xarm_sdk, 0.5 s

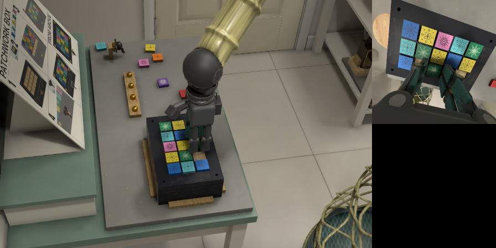R 682 145 919, 0 0 -100, 32 -95 0, 37. Camera 612 1012 1916, 8 -67 -74, -99 -15 3
arm.set_servo_cartesian([682.2, 145.0, 919.5, 179.9, 0.0, 18.9])
arm.set_gripper_position(279)

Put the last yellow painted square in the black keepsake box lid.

arm.set_servo_cartesian([714.1, 86.2, 935.5, 179.9, -0.1, 16.8])
arm.set_gripper_position(332)
